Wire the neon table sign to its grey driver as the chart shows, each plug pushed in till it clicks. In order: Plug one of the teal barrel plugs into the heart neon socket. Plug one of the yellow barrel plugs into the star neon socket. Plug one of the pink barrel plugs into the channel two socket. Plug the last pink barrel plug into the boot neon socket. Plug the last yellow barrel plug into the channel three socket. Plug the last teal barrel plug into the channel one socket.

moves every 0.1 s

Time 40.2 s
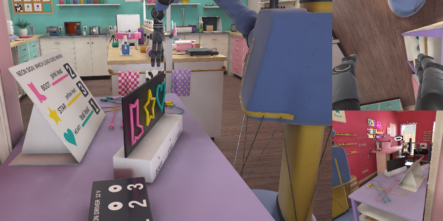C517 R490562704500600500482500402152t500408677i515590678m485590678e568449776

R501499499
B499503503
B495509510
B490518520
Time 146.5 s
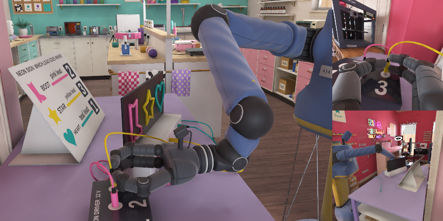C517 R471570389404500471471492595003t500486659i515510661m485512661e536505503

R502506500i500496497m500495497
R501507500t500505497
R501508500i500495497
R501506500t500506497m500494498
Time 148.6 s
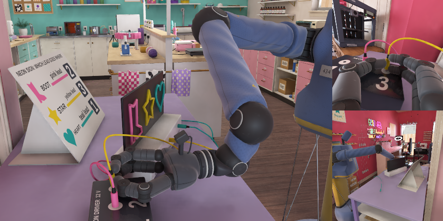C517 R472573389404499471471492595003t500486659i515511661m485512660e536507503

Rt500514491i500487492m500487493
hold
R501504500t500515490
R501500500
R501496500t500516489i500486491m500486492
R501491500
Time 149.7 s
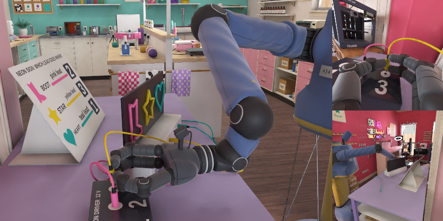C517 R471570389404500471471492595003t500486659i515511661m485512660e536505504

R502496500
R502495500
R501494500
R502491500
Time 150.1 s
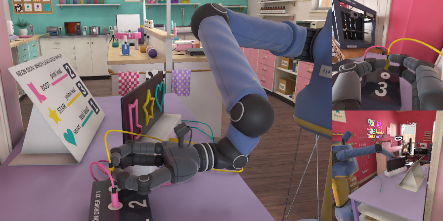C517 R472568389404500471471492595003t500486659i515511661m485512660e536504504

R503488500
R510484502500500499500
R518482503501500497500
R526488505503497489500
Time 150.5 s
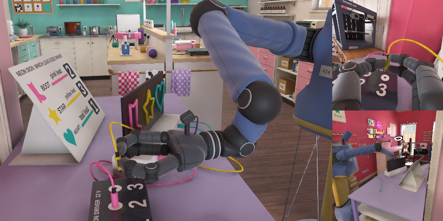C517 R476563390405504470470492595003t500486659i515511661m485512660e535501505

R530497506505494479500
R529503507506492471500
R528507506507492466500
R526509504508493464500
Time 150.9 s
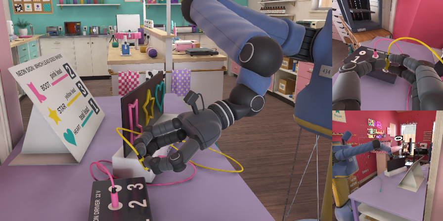C517 R488567393417543463459498591002t500486659i515511661m485511660e529491520

R525510503508495463500
R524510503508498463500
R524511503509501463500
R523513502512504463500
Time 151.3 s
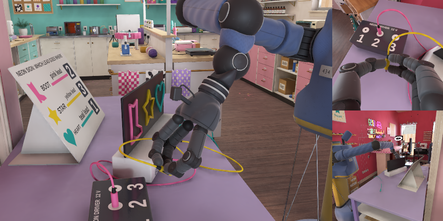C517 R498572395450581470460508591002t500486659i515510661m485511660e525493526

R522515502514505465500
R517517500515505470500e521508460
R510518499514504475500e529498453
R506518498513503478500e537493447
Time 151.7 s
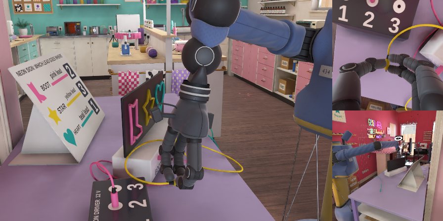C517 R504580395486598490469505595002t500486659i515510661m485511660e532495512

R504521498510503483500e536498449
R502523498508502488500e532508457
R501520499e521509469
R501514500502501498500e510508485
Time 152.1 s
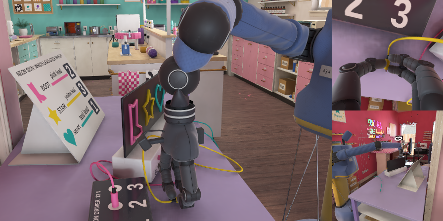C517 R505589395500600500471500596002t500486659i515510661m485511660e544495497

R500505501e504505494
R501501501
hold
hold
hold
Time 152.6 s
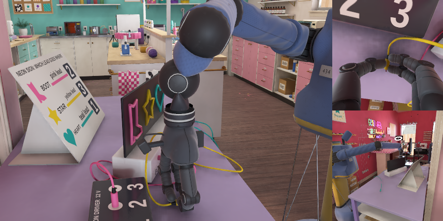C517 R505590395500600500472500596002t500486659i515510661m485511660e544496496

R501500501
R501502501499499500500e500501499
R501503501e500499501
R501502501e502499498
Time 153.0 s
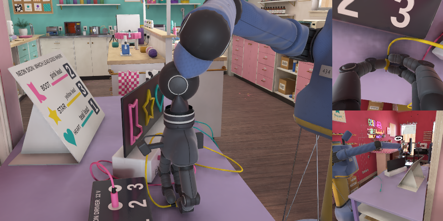C517 R505591395500600499471501596002t500486659i515510661m485511660e544494497

R502503501e503500496
R502499500e501506497
R501498500t500517489i500487493m500486492
hold
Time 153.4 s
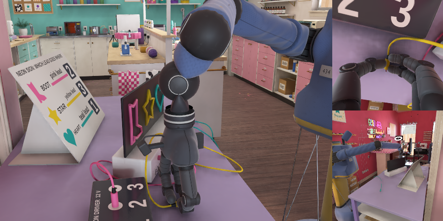C517 R505591395500600499471501596002t500486659i515510661m485511660e544494497

hold
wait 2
R501499501t500510494i500493496m500492496
Rt500501500i500499500m500499500
R502499501t500499500i500501500m500501500
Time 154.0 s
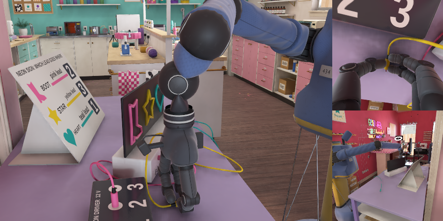C517 R505591395500600499471501596003t500486659i515510661m485512661e544494498

Rt500497500i500503500m500503500
Rt500496500i500504500m500504500
Rt500493500i500509500m500507500
Rt500495499i500507499
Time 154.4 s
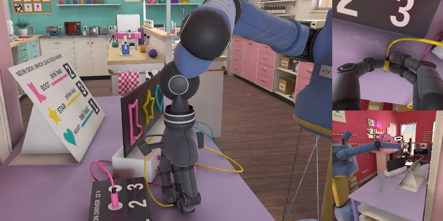C517 R505591395500600499471501596010t500482660i515514661m485515661e544494498

Rt500498499
hold
hold
Rm500500499
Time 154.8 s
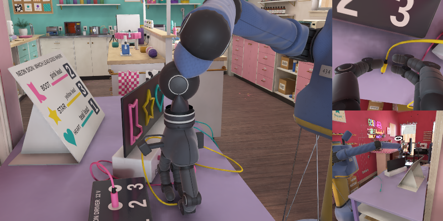C517 R505591395500600499471501596018t500479659i515520660m485519661e544494498

hold
hold
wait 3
R501499501
hold
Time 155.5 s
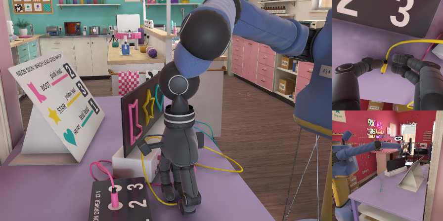C517 R505591395500600499471501596018t500479659i515520660m485519660e544494498

hold
hold
R502499500500502501500
R503499499500507501500e505498494
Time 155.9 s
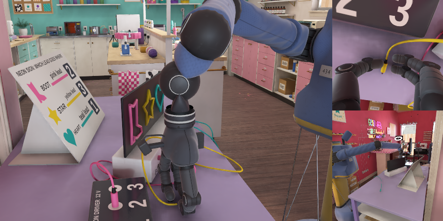C517 R505591395500600499473501596018t500479659i515520660m485519660e543494498

R503499498500511500500e508496492
R504498497500512500500e509496490
R504499498500510500500e506498494
R503501499500506500500e505499494
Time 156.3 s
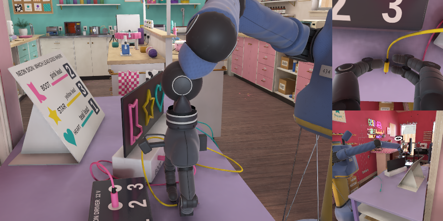C517 R506591394500600500488500599018t500479659i515520660m485519660e546491497

R502502500500502500500
R501501500e504500496
R501501501e504499495
R501499500e502505496
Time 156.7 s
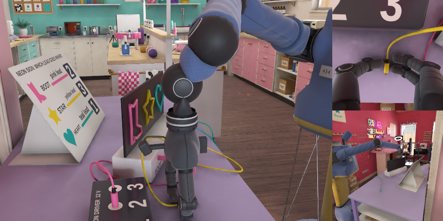C517 R506592394500600500488500599018t500479658i515519660m485519660e547489496

R501498500
R501499501
hold
hold
hold
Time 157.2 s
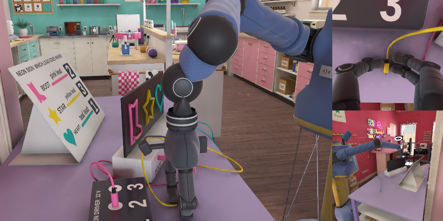C517 R506592394500600500488500599018t500479659i515520660m485519660e546490497

Rt500501500i500499500m500499500
Rt500505500i500495500m500495500
hold
Rt500504500i500495500m500495500
Rt500503500i500495500m500495500
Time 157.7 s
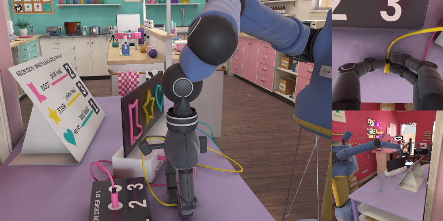C517 R506592394500600500488500599008t500484659i515514660m485514660e546490497

Rt500498500i500495500m500495500
Ri500495500m500501500
R501500500i500495500
Ri500495500m500502500
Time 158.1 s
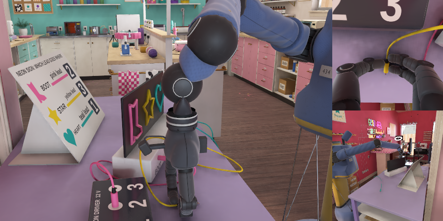C517 R506592394500600500488500599007t500482659i515509660m485514660e546490497

Ri500495500
Rt500504499i500498499m500497499
Rt500511495i500494496m500492496
R502500500t500516491i500490493m500487493
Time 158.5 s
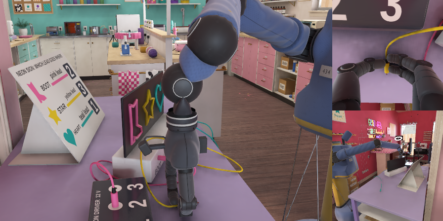C517 R506592394500600500488500599003t500484658i515507660m485513660e546490496

Rt500516491i500488493m500487493
Rm500487493
hold
Rt500515492
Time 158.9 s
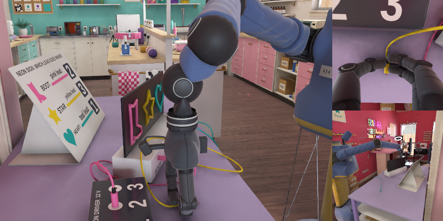C517 R506592394500600500488500599001t500485657i515507660m485512660e546490497

Ri500487492
hold
hold
hold
R501493500e506496495
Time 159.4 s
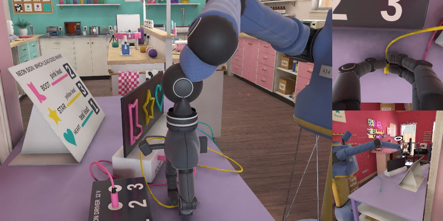C517 R506592394500600500488500599001t500486658i515507660m485512660e546490496

R501485500e509489495
R500471500500500501500e511484496
R498463501499500502500e508482501
R496461501494499508500e494472523
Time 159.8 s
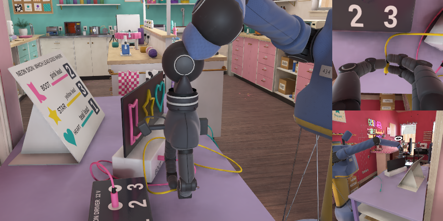C517 R505580394497600498488502599001t500486658i515507660m485511659e549482497

R496465501489497515500e481468543
R494468501485495521500
R492470500483494526500
R490473498483494529500
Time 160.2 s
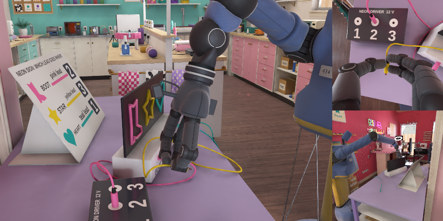C517 R502569394472594480480515597001t500486658i515507660m485511659e542467516

R488474496485493531500
R486477496488494532500e500486516
R482481497491495534500e504492502
R479486497493498535500e511496486
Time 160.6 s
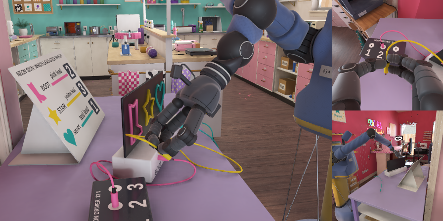C517 R493559392434564461463517591001t500486658i515507660m485511659e542460524

R476489497495501536500
R475492497497504536500e514518460
R474495497498506535500e503542457
R473502497497508533500e497559456
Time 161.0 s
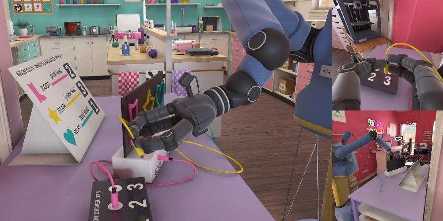C517 R481554391410525463463503593001t500486658i515507660m485511659e547465512

R474513497497509530500e496573454
R479519496497508523500e497570461
R486525497498505514500e493560476
R492521498e489544491
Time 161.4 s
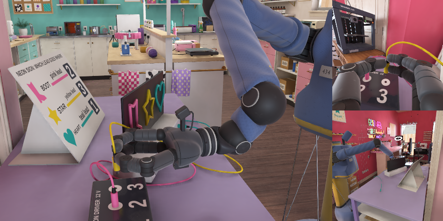C517 R473562390404500471471498596001t500486658i515507660m485511659e544489499

R495516500500501503500e489532499
R498509501e493520500
R500504500e497510500
hold
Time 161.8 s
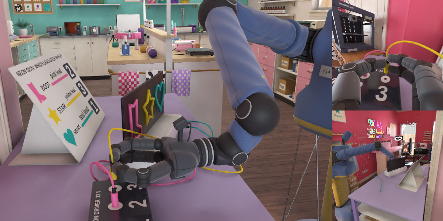C517 R471566390404499471471498596001t500486658i515507660m485511659e541497500

hold
hold
R502499500
R502501500501500501500e497508500
R503503500e494512503
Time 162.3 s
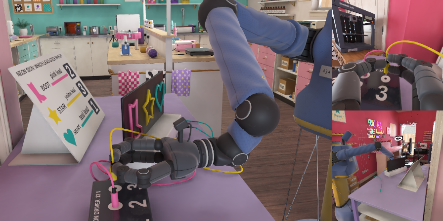C517 R472566389404499471471497596001t500486658i515507660m485511659e541498500

R502504500501500501500e493513505
R502503500e494512504
R501503501e494511505
R501502501500500500500e494510504
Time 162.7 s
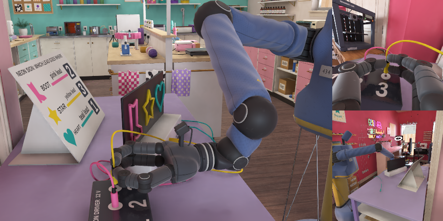C517 R472568390404498471472496596001t500486658i515507660m485511659e538503502

R501501500e494510505
R502502500e495509504
R502502500
R501501500
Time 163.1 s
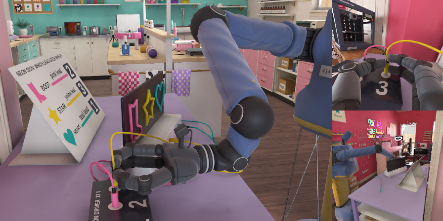C517 R472569390404499472472496596001t500486658i515507660m485511660e535506504

Rt500515490i500486492m500487493
hold
hold
R502501501
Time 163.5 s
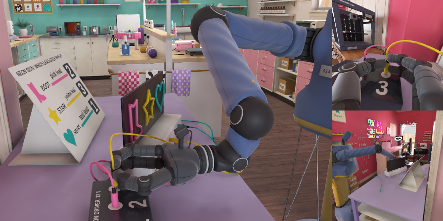C517 R472570389404499471471496596001t500486658i515507660m485511660e535506504

R502503501
R501504500
R501506500
R502507500
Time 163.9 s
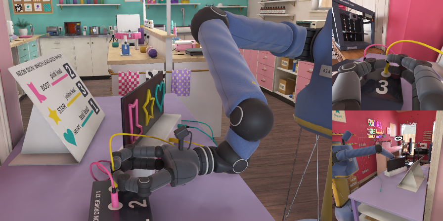C517 R472570389404498471472496596001t500486658i515507660m485511660e536507503

R502508500
R501508500
R501505500
hold
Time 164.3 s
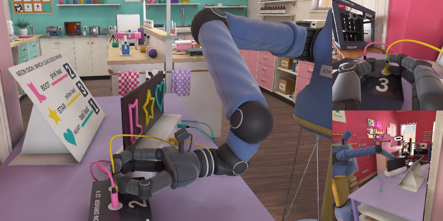C517 R472572389404498471471496596001t500486658i515507660m485511660e536507503

hold
R501503500t500514491i500488492m500488493
R501501500t500507496i500497496m500495497
R501500500t500497499i500508499m500504499
R501499500t500493500i500512499m500508500
Rt500492501i500512500m500508500
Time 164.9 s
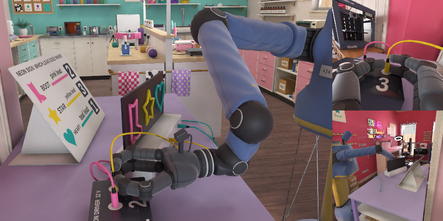C517 R472572389404499471471496596012t500481658i515515659m485517659e536507503

R503496501t500495501i500507501
R509493502t500499501m500502501
R514490502
R516488502
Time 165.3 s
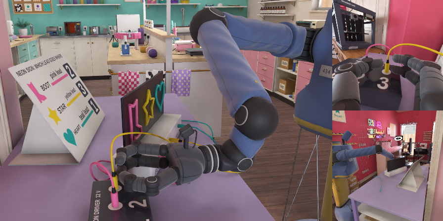C517 R475569390404499471471496596019t500479659i515520660m485520660e535507504

R515487501
R515488501500500500500e504495497
R515489500e522471481
R515487501e535454472
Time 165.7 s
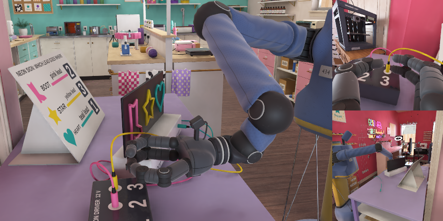C517 R481565391405499470470496595019t500479659i515520660m485520660e538502501

R515480501500499499500e532451480
R518466504498495494500e510445513
R519451508494490488500e491438545
R515449515491488484500
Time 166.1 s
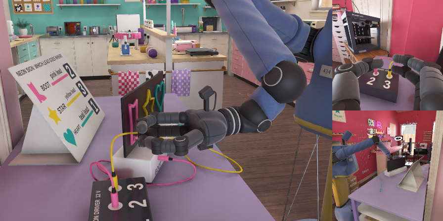C517 R487551393408506461462505592019t500479659i515520660m485520660e544479505

R510455518489487482500
R506461521487487480500
R504467523486488479500
R503470526484489478500
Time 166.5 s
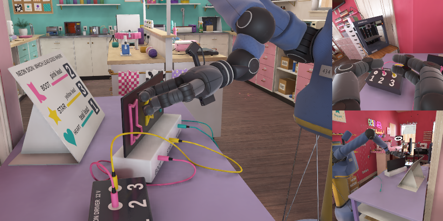C517 R490537401419521445453533582019t500479659i515520660m485520660e534462537

R502472527483491476500e475495587
R501473530482493474500e476505587
R500475533482495472500e478514584
R499477536481497470500e480521584
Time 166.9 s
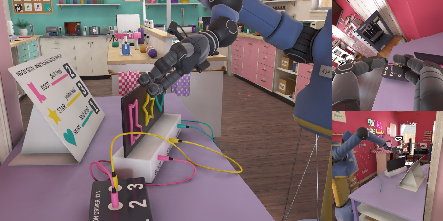C517 R490528414434533433467567566019t500479659i515520660m485520660e525462570

R498480539481499469500e483525579
R498483540482500468500e487528574
R497486541484502468500e491528568
R497490541485504468500e495528562
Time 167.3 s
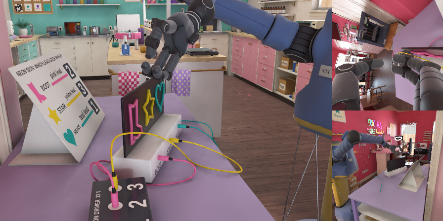C517 R489522431449542425504588547019t500479659i515520660m485520660e519470600

R496492542487506468500e499525556
R495494542488508468500e501524552
R495496542489510469500e503521548
R495498542490511468500
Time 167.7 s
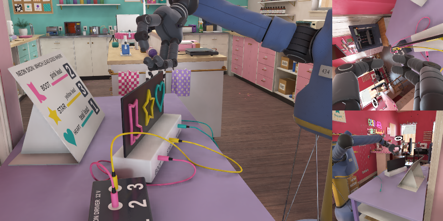C517 R487521448460549423548583528019t500479659i515520660m485520660e520479621

R495499543491513468500
R495500543492514468500
R495501543494515469500e508514535
R495503543495516469500e509512532
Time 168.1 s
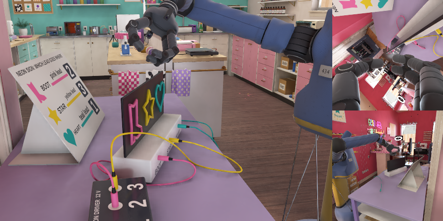C517 R485521466469557424583555507019t500479659i515520660m485520660e522485636

R495503543496518470500e510509529
R495504543497519470500
R494504542498520471500
R494505542500522472500
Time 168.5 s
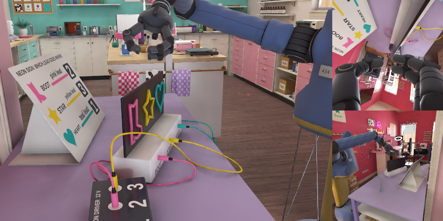C517 R483524484474565429597516479019t500479659i515520660m485520660e526489648

R494506541501522473500
R494507541502523474500e508501515
R494508542503524474500e507500513
R494508542504525475500e507497511
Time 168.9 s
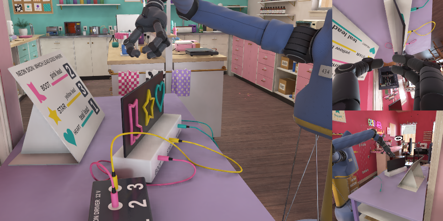C517 R480527501479575438584482449019t500479659i515520660m485520660e529490654

R494509541505526477500e507493508
R494510541506527477500e506492505
R493510541507528478500e504493502
R493512540507528480500e506485500
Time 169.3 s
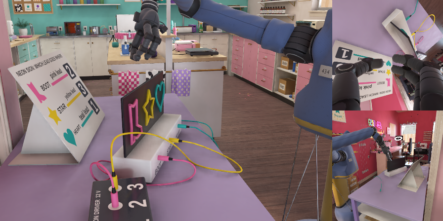C517 R477533519483585451551465421019t500479659i515520660m485520660e532487657

R493513540508529481500e511473500
R494513540509529482500e514464497
R494513539510529484500e513462492
R493514540511530485500e512462488
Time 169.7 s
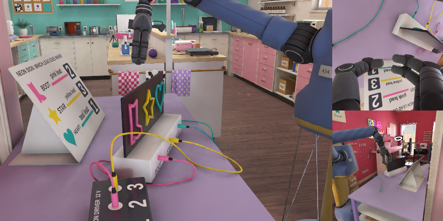C517 R475538534488593465511466407019t500479659i515520660m485520660e538474657

R493516540511531487500e507473488
R493518541511531488500e505478488
R493521541511531490500e502487490
R492521540510531492500e501490491
